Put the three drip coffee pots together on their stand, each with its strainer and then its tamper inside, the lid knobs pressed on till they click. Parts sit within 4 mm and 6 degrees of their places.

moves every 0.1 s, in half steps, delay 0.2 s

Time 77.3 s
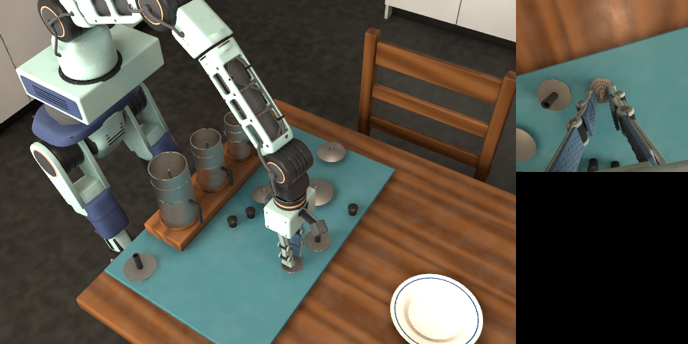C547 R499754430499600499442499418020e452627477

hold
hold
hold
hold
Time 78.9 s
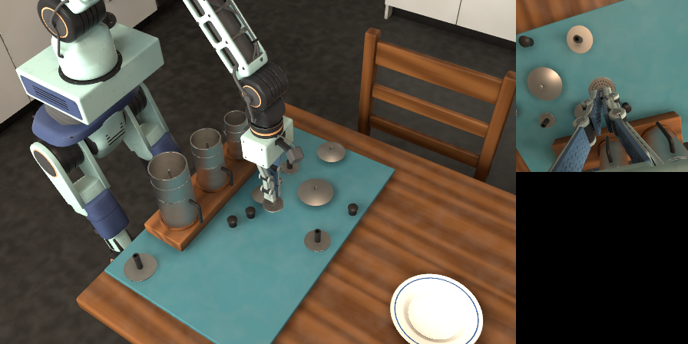C547 R489730457500600498442499419005e441597496

R466456594
R465460593
R465462596
R465466596
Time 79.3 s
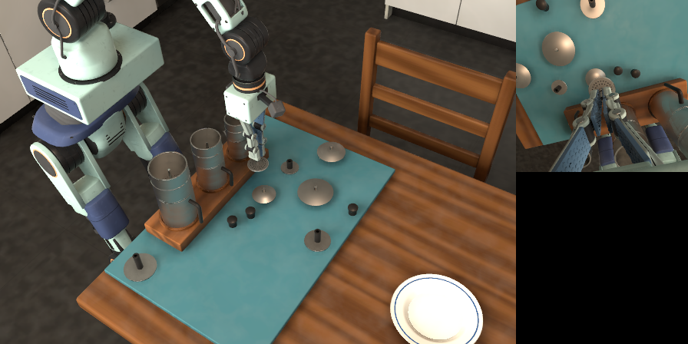C547 R482719477500600499442499419005e430585509

R465470596
R468482587
R472496575
R482512551
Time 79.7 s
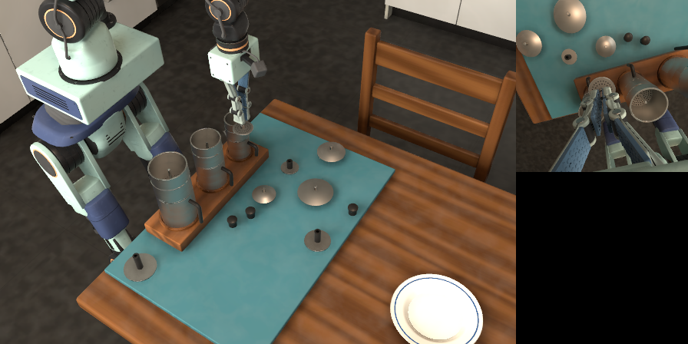C547 R474711498500600499442499419005e418577521

R494520525
R497514508501500501500
hold
R500500500
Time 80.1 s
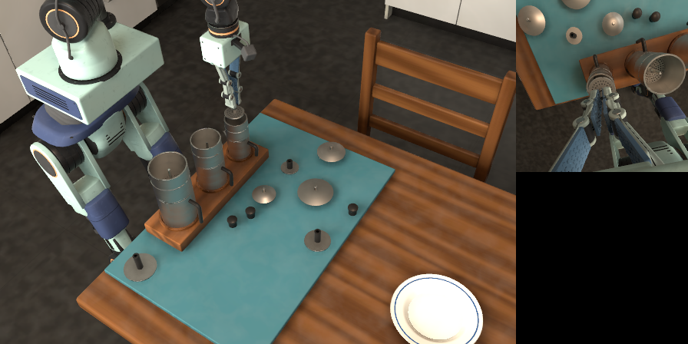C547 R469713509499600499442499419005e415576524

hold
hold
hold
R501510501
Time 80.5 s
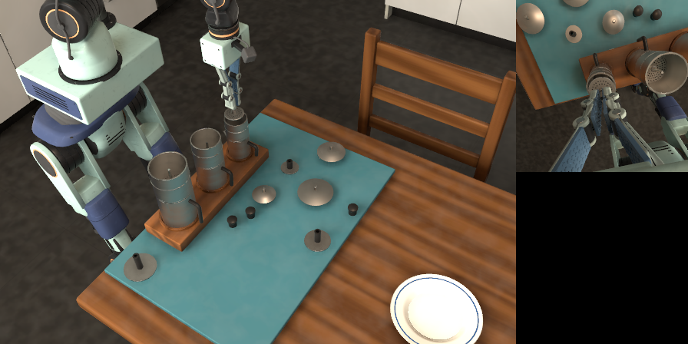C547 R469713510499600499442499419005e415576524

R503524503
R503534503
R501538501
R500544500
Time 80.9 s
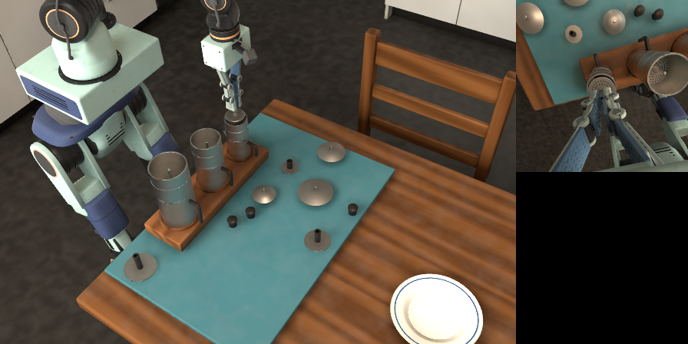C547 R469716510499600499442499419005e418577524

R499548499
R500542497
R500530497
R500516500
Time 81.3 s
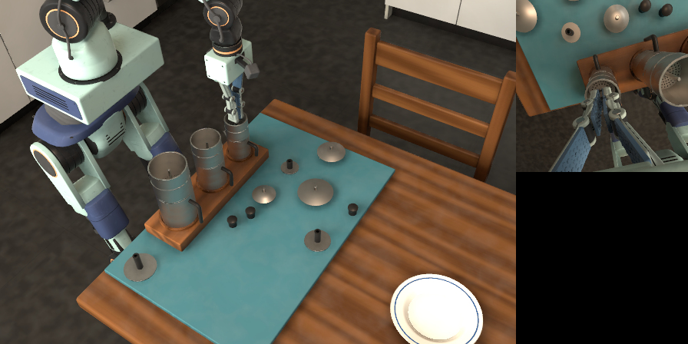C547 R470726510499600499442499419005e426580522

hold
hold
R500500500500500500510
R500500500500500500507
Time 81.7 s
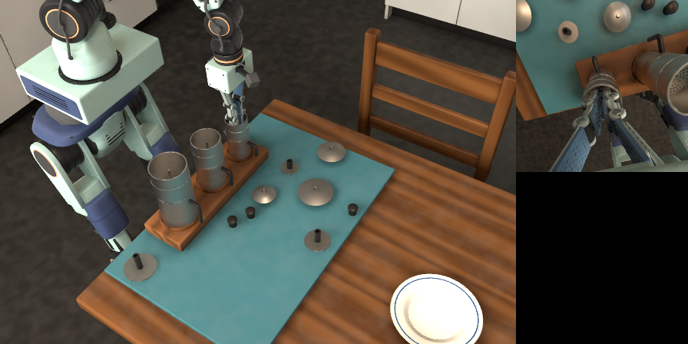C547 R470730510499600499442499419005e430582521

hold
hold
hold
hold
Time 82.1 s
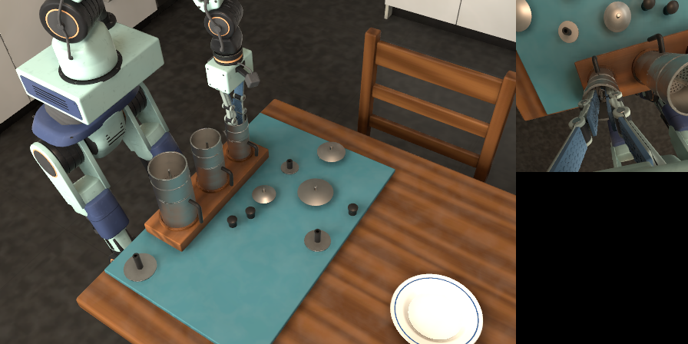C547 R470730510499600499442499419013e430582521

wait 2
R500480500
R501458499
R499446496
R497442486500500500525
R495448458
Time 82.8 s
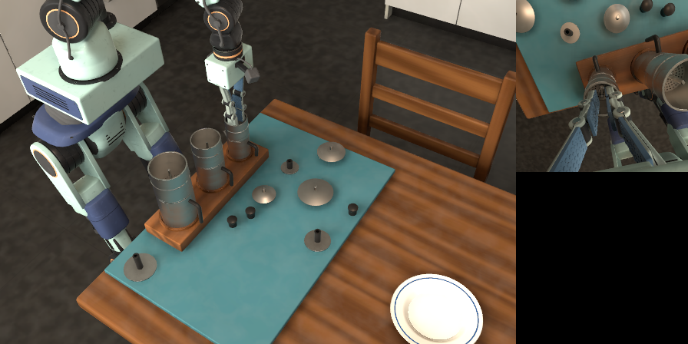C547 R470725510499600499442499419013e426580522

R492458429
R487474409
R481488401
R477500396
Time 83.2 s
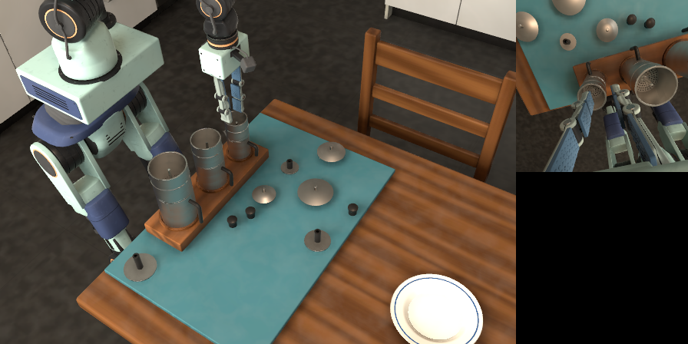C547 R469714501499600499442499419038e416576521

R476508398
R473516401
R469520402
R463526405e519518456
